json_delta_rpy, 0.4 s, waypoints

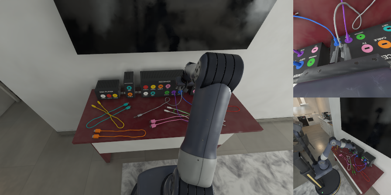R 630 -157 118, 37 -1 -93, 3 100 0, 12. Base. Head -6 46. Camera 21 145 676, 69 -7 -72, -10 -100 0

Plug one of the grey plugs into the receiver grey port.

{"arm": {"position": {"x": 10.6, "y": 0.2, "z": -0.2}, "rotation": {"roll": 0.1, "pitch": -0.1, "yaw": 0.3}, "grip": 0.00}}
